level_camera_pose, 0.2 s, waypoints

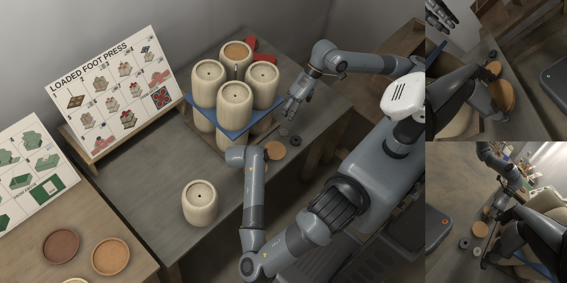R 313 1203 909, 0 100 0, -74 0 -68, 95, tips 17 -9 123, 29 103 125, 6 103 124, -13 40 66. L 165 1358 748, 1 100 1, -66 1 -75, 80, tips 16 0 125, 28 -96 126, 6 -96 125, -13 -41 58. Base. Camera 1399, 0 84 53, 100 0 0
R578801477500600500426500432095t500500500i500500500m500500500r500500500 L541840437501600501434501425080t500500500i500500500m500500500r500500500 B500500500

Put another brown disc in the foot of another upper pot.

Rt500500501 L538833436501600501434501425065t500488501i500505501m500507501
